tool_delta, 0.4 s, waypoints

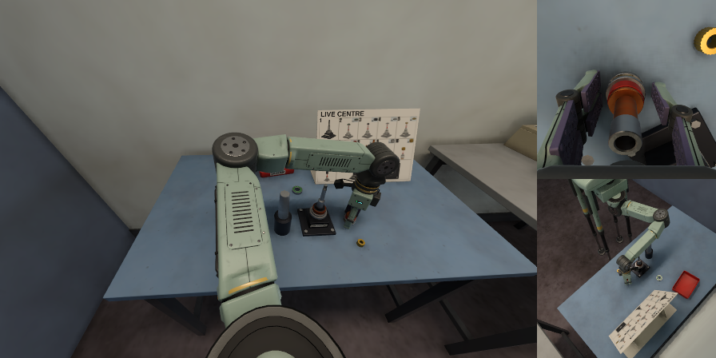R 284 512 379, 0 100 0, -52 0 -85, 55. Base. Camera 1329, 0 66 75, 100 0 0

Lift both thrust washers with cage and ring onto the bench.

R500500448500500500500 B500500500
